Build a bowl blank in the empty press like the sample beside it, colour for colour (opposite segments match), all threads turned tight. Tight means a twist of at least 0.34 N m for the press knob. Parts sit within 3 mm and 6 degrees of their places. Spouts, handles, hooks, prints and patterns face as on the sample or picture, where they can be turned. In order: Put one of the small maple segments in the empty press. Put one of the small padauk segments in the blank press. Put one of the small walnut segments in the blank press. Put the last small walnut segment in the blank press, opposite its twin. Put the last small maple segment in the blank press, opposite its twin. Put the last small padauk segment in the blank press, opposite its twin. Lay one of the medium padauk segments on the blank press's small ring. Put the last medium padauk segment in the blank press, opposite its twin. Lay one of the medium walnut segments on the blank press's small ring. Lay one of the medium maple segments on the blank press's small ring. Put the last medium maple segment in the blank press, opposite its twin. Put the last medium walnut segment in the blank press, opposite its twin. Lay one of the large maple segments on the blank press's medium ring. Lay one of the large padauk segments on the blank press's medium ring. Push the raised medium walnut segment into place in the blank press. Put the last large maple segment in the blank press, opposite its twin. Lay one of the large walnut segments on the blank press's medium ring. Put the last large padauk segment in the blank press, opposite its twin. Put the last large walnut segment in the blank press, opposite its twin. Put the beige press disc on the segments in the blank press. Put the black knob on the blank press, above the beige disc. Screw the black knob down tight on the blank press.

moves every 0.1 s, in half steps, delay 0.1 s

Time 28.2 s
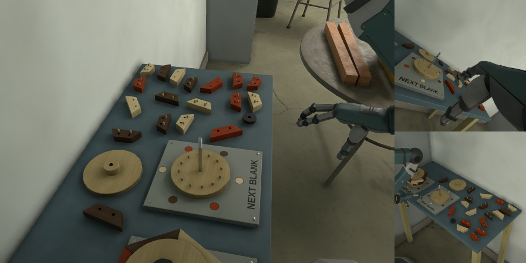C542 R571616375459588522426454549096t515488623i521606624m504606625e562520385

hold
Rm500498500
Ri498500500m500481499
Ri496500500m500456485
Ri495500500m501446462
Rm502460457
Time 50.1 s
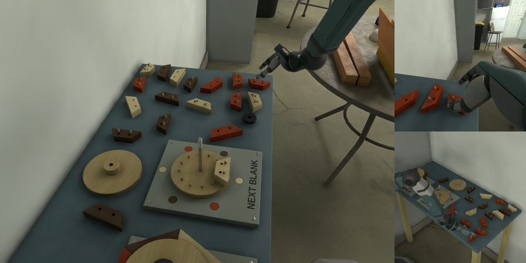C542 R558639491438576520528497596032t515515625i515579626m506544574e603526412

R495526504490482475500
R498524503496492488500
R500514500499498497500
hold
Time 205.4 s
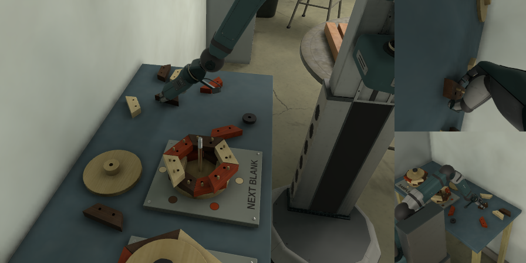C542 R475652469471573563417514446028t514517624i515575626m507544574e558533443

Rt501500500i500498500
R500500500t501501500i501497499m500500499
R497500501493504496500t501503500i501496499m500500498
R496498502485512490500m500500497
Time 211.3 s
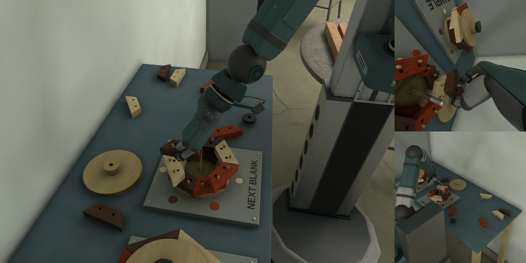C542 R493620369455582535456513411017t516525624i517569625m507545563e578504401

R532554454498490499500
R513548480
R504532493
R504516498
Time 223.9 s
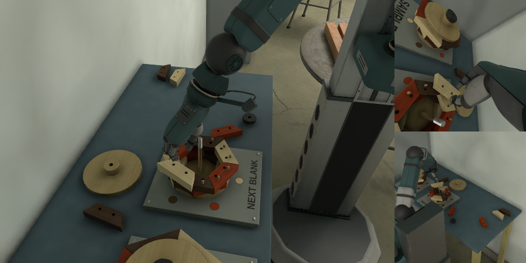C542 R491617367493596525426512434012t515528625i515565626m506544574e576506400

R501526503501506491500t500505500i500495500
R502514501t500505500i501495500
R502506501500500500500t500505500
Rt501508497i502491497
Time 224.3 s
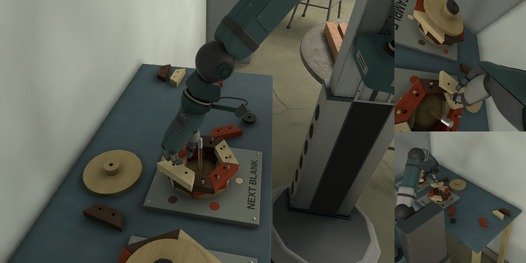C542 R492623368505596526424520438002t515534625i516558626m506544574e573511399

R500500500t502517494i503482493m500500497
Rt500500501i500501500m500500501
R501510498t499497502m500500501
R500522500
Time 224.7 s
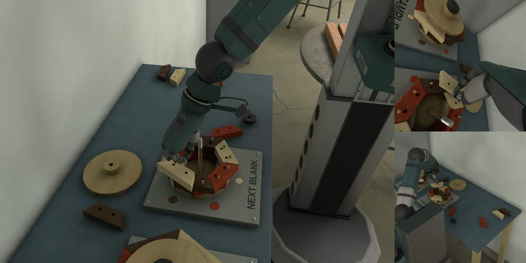C542 R492623368505596526424521438000t515539624i517553624m506544573e573511399

R500528500i499502501
R500526500
R502520501
R502522501i499505502
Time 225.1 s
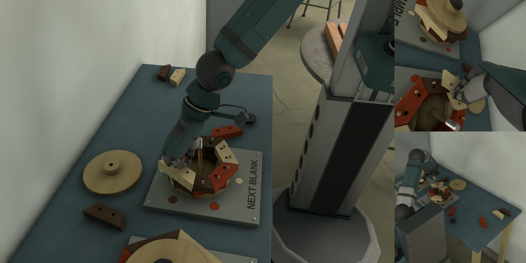C542 R492628368504596526424520438000t515537625i517551624m506544574e571513399

Ri499507502
Ri498510503
Ri498512503
R504516500i498513504
Ri497515504
R503506499i497516504
R503496499i497517504
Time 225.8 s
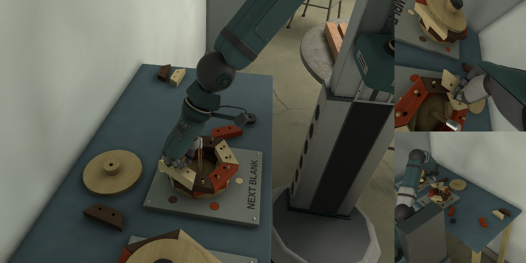C542 R492628368504596526424520438000t515537625i517550623m506544574e571514399

R501488498i497517504
R498480499
R500474500i498511502
R500466504500502500500t500494500i499509500
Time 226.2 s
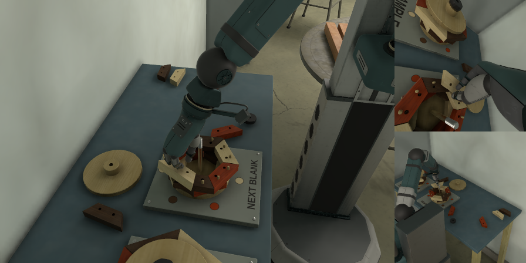C542 R492626368505596526424521438000t515537625i515561626m506544574e572512399

R505454522498508499500t500482500i500510498
R508448548497514501500t500479500i501510498
R514464587493526503500
R520486622489538502500
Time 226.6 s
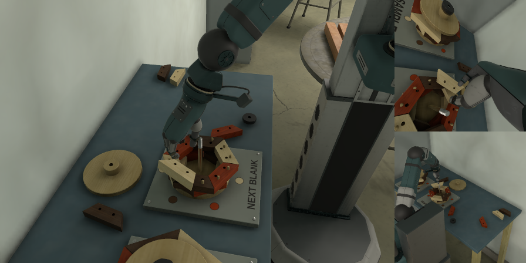C542 R493617372506597525421520442022t515523625i515576626m507544574e576506402

R524500638489546502500
R522504640488546504500
R524508641488546504500
R523512643490546505500
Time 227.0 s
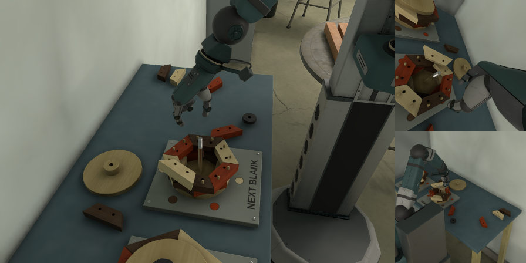C542 R498616398509599514407513467031t515515625i515579626m506544574e581498414

R524514645490548505500
R525516644490548505500
R525518644490548505500
R525522644490548508500
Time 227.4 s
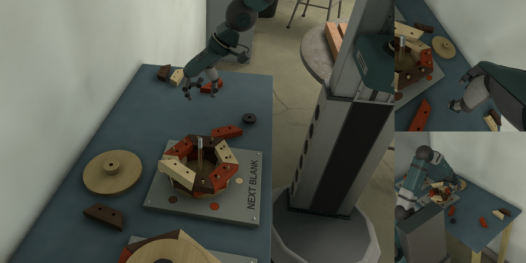C542 R503618426508600503400508500031t515515625i515579626m506544574e583496426

R528526643490550508500
R528528643490548508500
R527534640492548509500
R525540639491546511500
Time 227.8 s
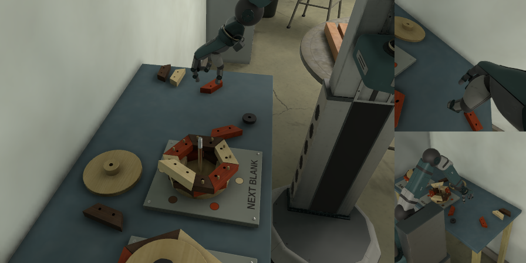C542 R508623454502600493406504534031t515515625i515579626m506544574e583497438

R527548633494544510500
R526556623494540510500
R520560598495532508500
R514560571497522505500
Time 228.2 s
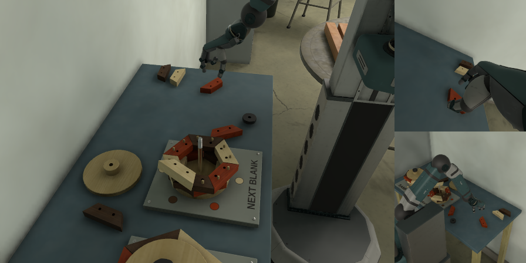C542 R513633479492599487421501562031t515515625i515579626m506544574e580504452

R509550541
R504534519502504501500
R502516508
R502506504
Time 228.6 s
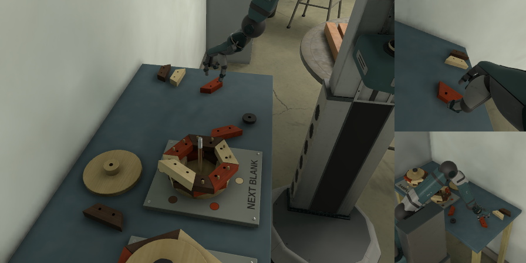C542 R515642489488598487428501569031t515515625i515579626m506544574e577512459

hold
hold
R500512500
R498524499t500507500i500495500
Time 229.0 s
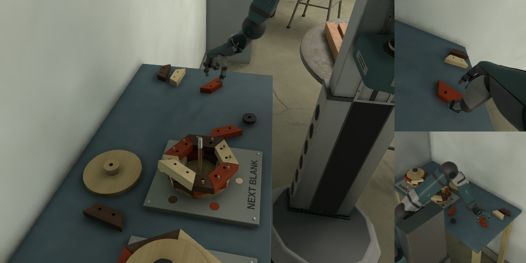C542 R515644490488598487428500569031t515515625i515579626m506544574e577513460

R498532499
R500532500t500507500i500495500
R500526500t500505500i500494500
R500520500t500505500i500494500
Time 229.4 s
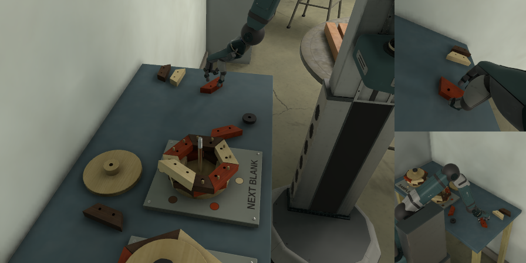C542 R515649489488598487428500569022t515522625i515574626m506544574e574517461

Rt500499500i500494500
Rt500502499i500497499
Rt500503499m500500498
R503502499499502502500m500500497
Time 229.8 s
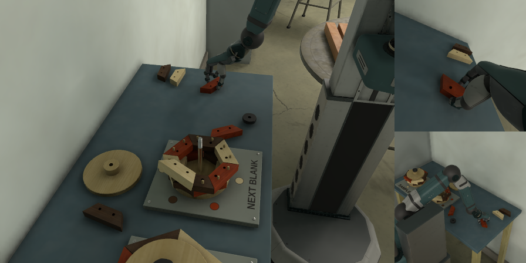C542 R515652490488598487428500569019t515523625i515570626m507544574e573519462

R502502501494512506500
R503500502488522511500
R503500502487528517500m500500499
R503502502487526517500
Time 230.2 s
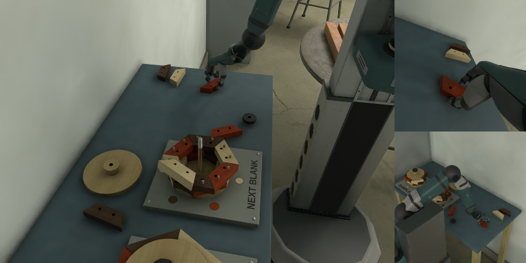C542 R515652490482597484434500575019t515524624i515571625m507544571e573520462

R502502501491516511500
hold
hold
Rt501505499i500495499
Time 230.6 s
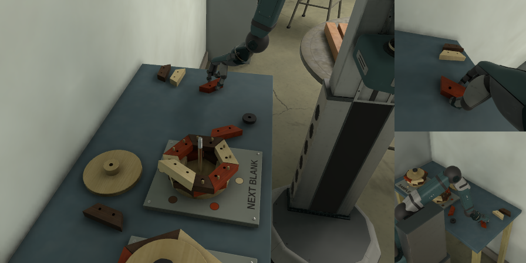C542 R515652490472594481443500583019t514524624i515571625m507544571e573521463

Rt502513497i502488497m500500499
Rt503522494i503479494m500500497
R500498500t503526492i504475493
R501486498m500500497
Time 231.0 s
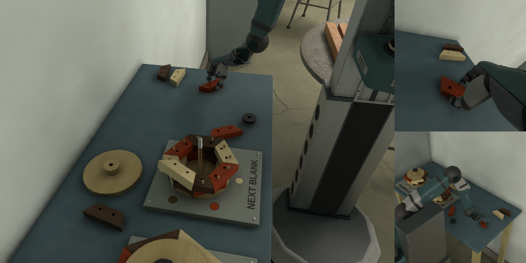C542 R515652490472594481443500582017t515525624i515569625m507544569e573521463

R500470493i503476492m500500497
R493446477499496502500m500500497
R486428455500490500500m500500497
R475422427500484500500
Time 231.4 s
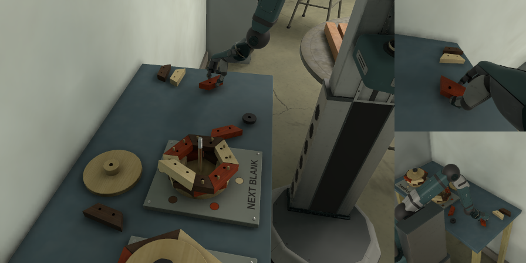C542 R515646488472594480443500582016t515525624i516569625m507544565e575516461

R467428403500478500500
R461440385500476500500
R460452377499474502500
R458462372499474502500m500501499
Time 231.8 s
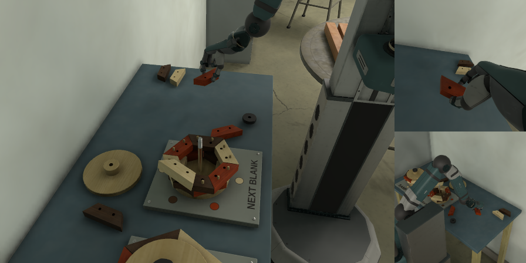C542 R510633473475594478433500574016t515525624i516569625m507544563e579504448

R457468371500472500500
R455476369500472500500
R454480367499472502500
R457486366497474501500
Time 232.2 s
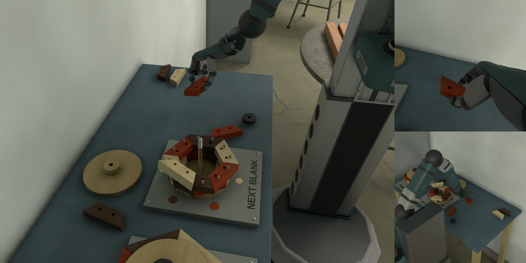C542 R500625444480594473419499558017t515525624i516569625m507545563e579500436

R457488366497474501500
R457492366498474499500
R457496366500474500500
R458500369499476502500
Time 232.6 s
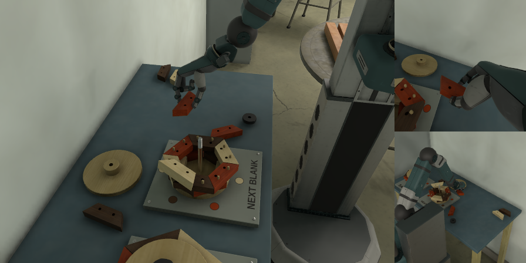C542 R491622417485594469409500542017t515525624i516569625m507545563e576502424

R461504375499478502500
R467508391499482502500
R473512412499486502500
R483512442499492502500
